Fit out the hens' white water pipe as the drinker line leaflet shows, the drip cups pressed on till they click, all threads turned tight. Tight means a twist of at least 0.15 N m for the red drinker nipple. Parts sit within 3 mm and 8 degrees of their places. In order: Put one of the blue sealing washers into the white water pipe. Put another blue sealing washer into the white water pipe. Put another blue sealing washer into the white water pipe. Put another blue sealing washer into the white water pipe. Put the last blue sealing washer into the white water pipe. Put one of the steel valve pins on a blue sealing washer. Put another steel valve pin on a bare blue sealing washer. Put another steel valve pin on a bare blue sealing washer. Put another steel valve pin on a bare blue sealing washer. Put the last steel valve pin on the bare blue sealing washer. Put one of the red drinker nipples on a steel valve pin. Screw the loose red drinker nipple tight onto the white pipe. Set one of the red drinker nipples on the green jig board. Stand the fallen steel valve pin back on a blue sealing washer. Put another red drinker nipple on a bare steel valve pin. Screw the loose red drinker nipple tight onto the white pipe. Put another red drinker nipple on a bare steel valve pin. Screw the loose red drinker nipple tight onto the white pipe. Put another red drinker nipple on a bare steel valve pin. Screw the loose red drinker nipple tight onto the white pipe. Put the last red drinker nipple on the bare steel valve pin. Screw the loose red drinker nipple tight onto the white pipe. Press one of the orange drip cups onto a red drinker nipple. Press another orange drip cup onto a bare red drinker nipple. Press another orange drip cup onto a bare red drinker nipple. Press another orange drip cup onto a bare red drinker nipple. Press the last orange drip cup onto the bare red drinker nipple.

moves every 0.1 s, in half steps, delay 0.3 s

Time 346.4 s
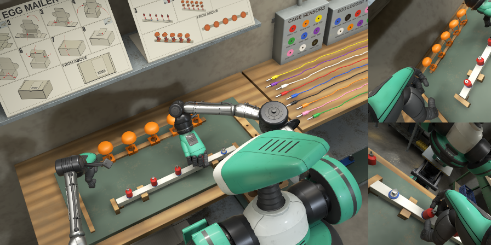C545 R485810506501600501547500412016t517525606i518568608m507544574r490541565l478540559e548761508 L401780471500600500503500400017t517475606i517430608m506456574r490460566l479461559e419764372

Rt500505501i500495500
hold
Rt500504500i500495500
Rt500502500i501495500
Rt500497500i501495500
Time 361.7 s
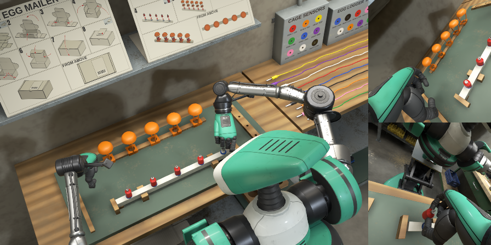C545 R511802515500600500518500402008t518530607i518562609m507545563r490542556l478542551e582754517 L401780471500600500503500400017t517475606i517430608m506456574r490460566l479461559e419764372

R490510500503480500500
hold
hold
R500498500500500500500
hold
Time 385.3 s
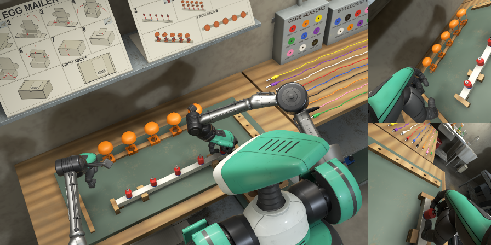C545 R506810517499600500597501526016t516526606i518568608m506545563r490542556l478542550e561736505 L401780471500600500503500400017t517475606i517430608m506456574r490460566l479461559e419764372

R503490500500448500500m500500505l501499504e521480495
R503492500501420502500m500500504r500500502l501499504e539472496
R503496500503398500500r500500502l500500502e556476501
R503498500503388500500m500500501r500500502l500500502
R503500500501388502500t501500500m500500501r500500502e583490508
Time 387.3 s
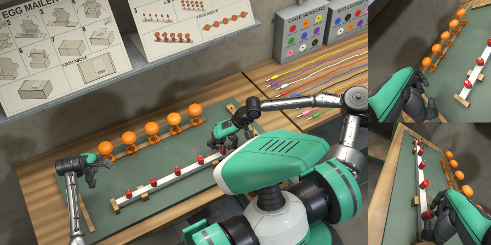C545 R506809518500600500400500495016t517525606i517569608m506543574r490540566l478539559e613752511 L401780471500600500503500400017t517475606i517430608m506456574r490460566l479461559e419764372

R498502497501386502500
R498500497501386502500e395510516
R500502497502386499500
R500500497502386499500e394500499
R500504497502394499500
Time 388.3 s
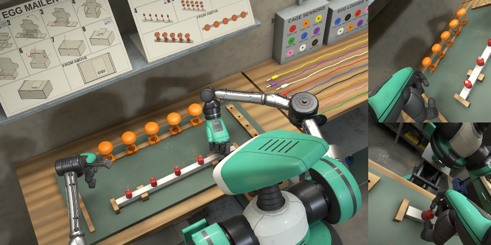C545 R505810517499600499535500407016t517525606i517569608m506543574r490540566l478539559e573762518 L401780471500600500503500400017t517475606i517430608m506456574r490460566l479461559e419764372

hold
R496514498512500479500
R492528496522500459500e431482477
R492532496518500467500e442482478
R498522501508502487500
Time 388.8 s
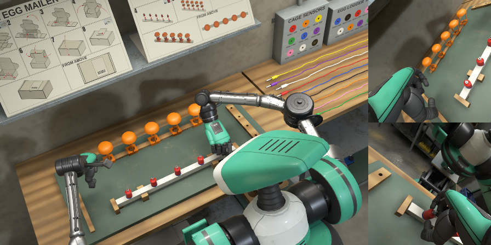C545 R505810517500600500547500412016t517525606i517569608m506543574r490540566l478539559e570761517 L401780471500600500503500400017t517475606i517430608m506456574r490460566l479461559e419764372

R504510502
hold
hold
hold
hold
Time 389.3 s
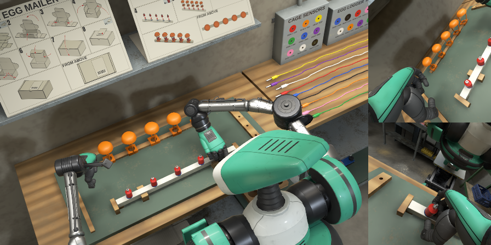C545 R505815517519598510547500412016t517525606i517569608m506543574r490540566l478539559e560759514 L401780471500600500503500400017t517475606i517430608m506456574r490460566l479461559e419764372

hold
Rt500505500i500495500
hold
Ri500495500
Ri501495500
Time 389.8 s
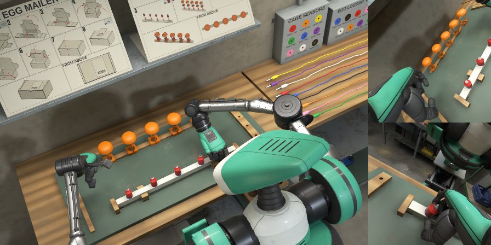C545 R505816517519598510547500412015t517526606i517569608m506543574r490540566l478539559e561759514 L401780471500600500503500400017t517475606i517430608m506456574r490460566l479461559e419764372

Rt500498499i500498499
Rt500501499i501496498m500500499r500500499l501500499
Rt500505497i501494496m500500497r500500497l501500497
Ri501493496
Rt501507498i502491497m500500497r500500497
Rt501506498m500500497r500500497l501501497
Rm500500497
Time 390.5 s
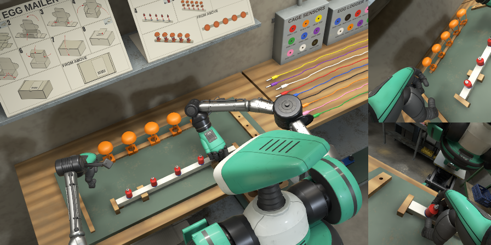C545 R505816517519598510547500412009t517530606i518563608m506543573r490540565l479539558e561759514 L401780471500600500503500400017t517475606i517430608m506456574r490460566l479461559e419764372

Ri501491496m500500497r500500497
Rm500500497r500501497l500500498
Rt500503499i500495498m500500499r500500499l500500499
Rt501500500i501500500m500500502r500500501l500500501
Rt500499500i500501500
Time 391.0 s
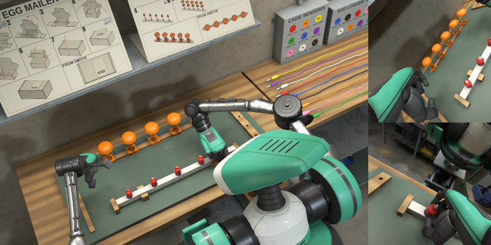C545 R505815517519598510547500412008t518530606i519563608m506543568r490540560l479540554e561759514 L401780471500600500503500400017t517475606i517430608m506456574r490460566l479461559e419764372

Rt500498500i500502500
Rt500497500i500502499r500500501
Rt500496500i500502500
Ri500503500
Ri499503500m500500502r500500502l500500502
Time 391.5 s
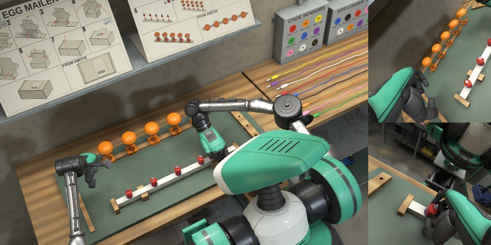C545 R505815517519598510547500412010t518529606i518565609m506543569r490540560l479540555e561759514 L401780471500600500503500400017t517475606i517430608m506456574r490460566l479461559e419764372

Rm500500504l500499502
Rt499500500m500500504r500500502l500499503
R499496498m500500503r500500502
R495494496r500500502
R499482498496500511500m500500501r500500502l500500502
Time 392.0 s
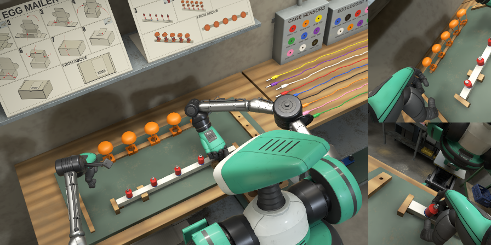C545 R505816517519598510547500412016t518525606i518569608m506543571r490540562l479539556e561759514 L401780471500600500503500400017t517475606i517430608m506456574r490460566l479461559e419764372

R507468502484500532500r500500502
R512468506480500537500
R508482504
hold
R497498500500500500500
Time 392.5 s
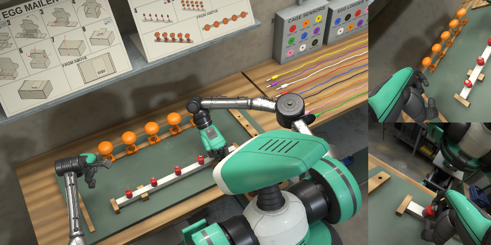C545 R505812517510599506547501412016t517525606i517569608m506543574r490540565l478539559e565759515 L400780471500600500503500400017t517475606i517430608m506456574r490460566l479461559e419764372

hold
Rt500505500i500494499
R502500499
Ri500495500
Ri501495500
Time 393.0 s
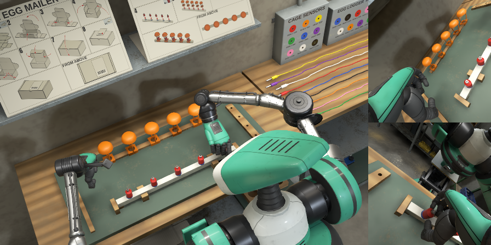C545 R505810517500600500547500412016t517525606i517569608m506543574r490540566l478539560e570759517 L401780471500600500503500400017t517475606i517430608m506456574r490460566l479461559e419764372

Rt501501499i501496499
Rt501508496i502490495m500500497r500500497l501501498
Rt501511495i502488493
Rt501511495m500500497l501501497
R501500502500514500500t502514494i503485492m500500497r500500497e513494500
R502500503500542500500m500500497l500500498
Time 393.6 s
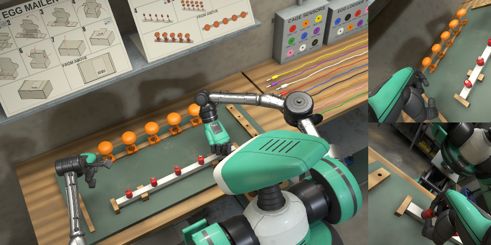C545 R505810517500600500547500412007t517530606i518562608m506543572r491540565l479539559e570759517 L401780471500600500503500400017t517475606i517430608m506456574r490460566l479461559e419764372

R502500503500572500500t502515493i503483491m500500497r500500497l500500498e554498510
R502500503498598501500t503518491i503481489m500500497r499500497l500500498
R502500503497614500500t504521489i503478486m500500497l500501498e602496504
R502500503497620500500t505523487i503476484m500500497r500501497l500501498
R501500502497620500500t505525485i506475482l500501498e609484486
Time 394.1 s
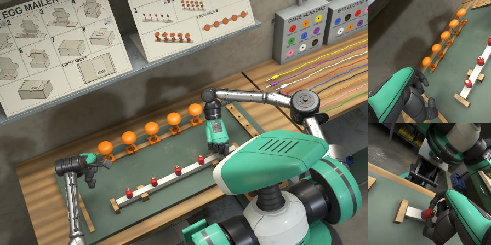C545 R505810518500600501513501401007t516531606i520562608m506543568r491540560l479540555e575758518 L401780471500600500503500400017t517475606i517430608m506456574r490460566l479461559e419764372

R503500500498620501500t505527483i506474480m500501498r500501498l500501498
R503500500498618501500r499501499l500501498e595470470 Le502500499
R502500499498612501500m500501499
R500500497498602501500e549450466
R501500494498590501500m500501499r500502499
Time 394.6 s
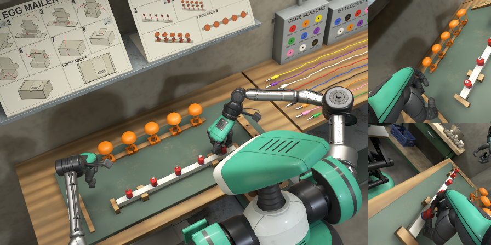C545 R506810519501600500421501439007t516531606i518562608m506544564r490541557l478541552e601756516 L401780471500600500503500400017t517475606i517430608m506456574r490460566l479461559e419764372

R501500494498582501500
R499500496500578500500e501462482
R499502496500578500500e493490498
R499502496500580500500e487514512
R499502496499586498500e469522523
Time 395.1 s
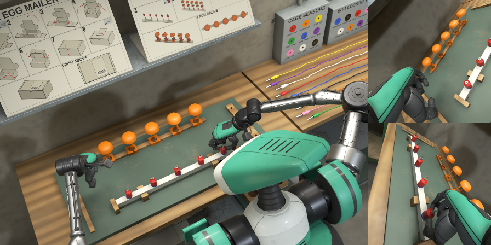C545 R507810519501600499402501518007t516531606i518562608m506545562r490543556l478542551e613744508 L401780471500600500503500400017t517475606i517430608m506456574r490460566l479461559e419764372

R498502497499600498500
R498502497499614498500
R496502495500620497500
R496504495500620497500
R496504495500620497500e375472493
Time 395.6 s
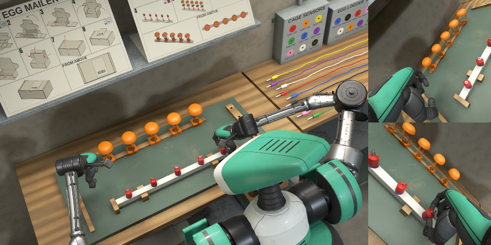C545 R507810518500600498444501583007t516531607i518562608m506545562r490543556l478542551e607744510 L401780471500600500503500400017t517475606i517430608m506456574r490460566l479461559e419764372

R495504496499620498500e382480485
R496504498498620497500e395490483
R496504498498614497500e408490476
R496504498498598497500
R496504498499574498500t511526483
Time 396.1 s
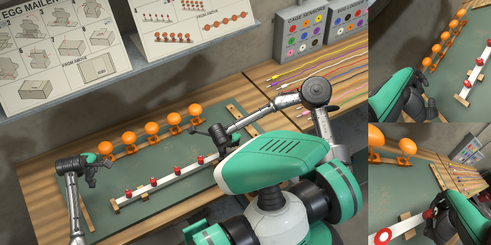C545 R507810518498600500545501590007t514532606i518563608m506545562r490543556l478542551e579736510 L401780470500600500503500400017t517475606i517430608m506456574r490460566l479461559e419764372

R499504498499542498500
hold
hold
hold
R497504502t513526483
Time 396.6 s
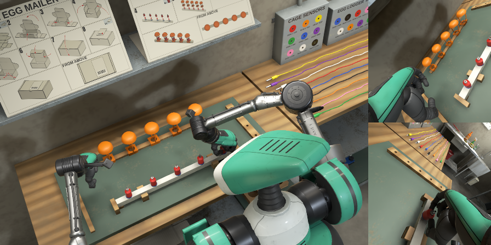C545 R507810517499600501589500545006t510533606i519562608m506545562r490543556l478542551e565737507 L401780471500600500503500400017t517475606i517430608m506456574r490460566l479461559e419764372

Rt511520488i504479487
Rt504507497i501492497
Rt500499500i500501500
Rt500498500
Rt500497500i500502500
Rt500497500i500502500
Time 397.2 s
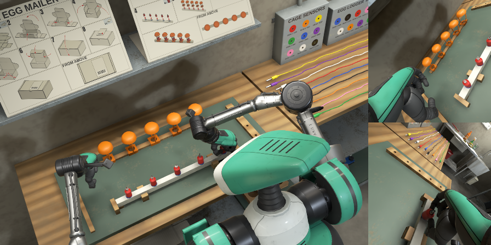C545 R507810517499600501589500545006t511533606i518562608m506545562r490543556l478542551e565737507 L401780471500600500503500400017t517475606i517430608m506456574r490460566l479461559e419764372

Rt501494501i500505500m500499502r500499501l500499501
Rt504495500i499505499m500499505r500500503l500500503
Rt505497500m500499506r500499505l500499504
Rt505499500i499501500m500500506r500497505l501497504
R502498499500496500500m500500506r500498505l501498505
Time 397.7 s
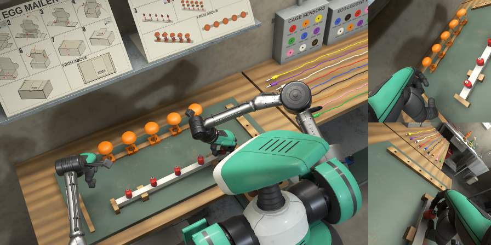C545 R506810518499600501589500545012t510528606i518566608m506545563r490543556l478542551e564737507 L401780471500600500503500400017t517475606i517430608m506456574r490460566l479461559e419764372

R502494499500476500500t502500500m500500506r500499504l500500503e509476488
R503492500500450500500r500501503l500500503e520460480
R503492500500424500500r500500502
R503498500500410500500r500500502
R501502502501416502500l501500501
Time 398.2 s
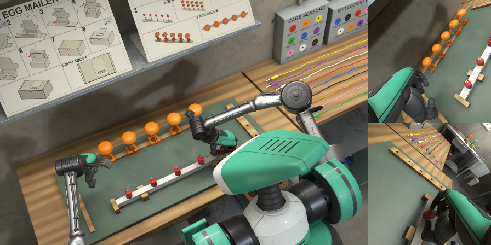C545 R506810518499600500586500550016t516525607i517569608m506544572r490540563l478539558e565736506 L401780471500600500503500400017t517475606i517430608m506456574r490460566l479461559e419764372

R501508502501434502500
R500506500501462502500
hold
hold
Rm500499500
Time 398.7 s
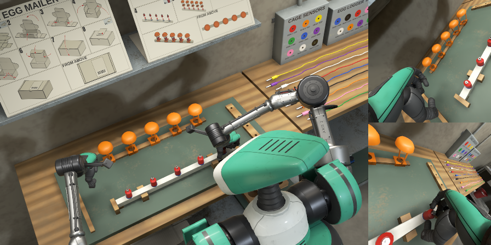C545 R507810518500600500536501593016t517525606i517569608m506544574r490541566l479539560e577731506 L401780471500600500503500400017t517475606i517430608m506456574r490460566l479461559e419764372

Rt500503500i500497500
Rt501505500i501495500
Ri501495500
Ri500495500
Rt500497500i500495500
Rt500507496i501491495m500500499r500500499l500500499
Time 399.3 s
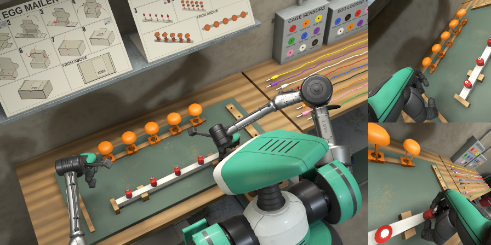C545 R507810518499600500530500595012t517527607i517566608m506543574r490541566l479539560e579732507 L401780471500600500503500400017t517475606i517430608m506456574r490460566l479461559e419764372

Rt502518490i504482488m500500497r500500497l500500497
Rt503526485i506476482m500500497
R499498498500502500500t503523487i505478484m500500497r500500497l501500497
R499500498499516498500t503521489i505478487m500500497r500500497l501501497
R499500498499534498500t503523488i505477485m500500497
R499502498499552498500t504525485i506475482m500500497r500500497l500500498
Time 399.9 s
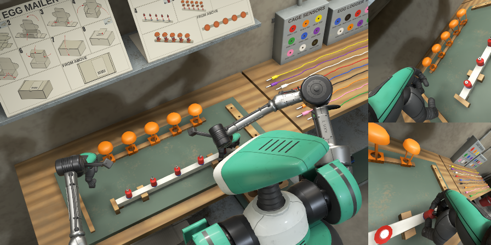C545 R507810518499600500530500595008t517530606i518562608m506543572r490541564l479539557e579732507 L401780471500600500503500400017t517475606i517430608m506456574r490460566l479461559e419764372

R500502497499562498500t505526484i506474481m500500497r500500497l500500498
R500502497499560498500t507526484m500500497l500500498e456506495
R499502498499548498500m500500497r500501497l500501498
R500502497500528500500m500500497
R502502499
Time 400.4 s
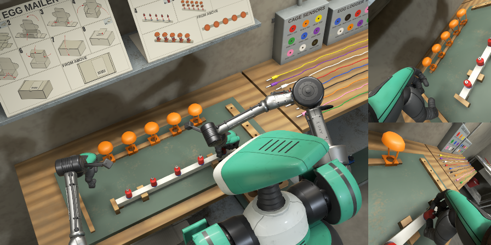C545 R507810518500600500559501581007t513531606i518563608m506544567r490540560l479540554e572733506 L401780471500600500503500400017t517475606i517430608m506456574r490460566l479461559e419764372

Rt511526483m500501498r499501499l500501499
R502502499499502498500
hold
hold
hold
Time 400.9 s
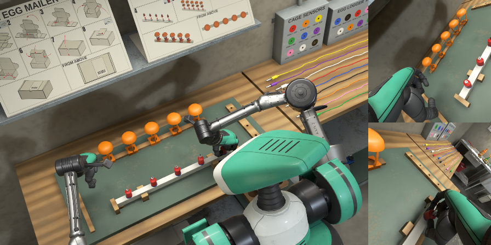C545 R507810518499600500575500566007t511532606i519563608m506544563r490541557l478541552e568733506 L401780471500600500503500400017t517475606i517430608m506456574r490460566l479461559e419764372

Lt501503504i500496506m500500505
Lt501512513i501485515m499496522
Lt500525517i502473516m498474543
Rt512526482r500501499 Lt499531512i506473510m499448544
Lt499524505i506481502m500444528
Lt498512500i505491499m502464508
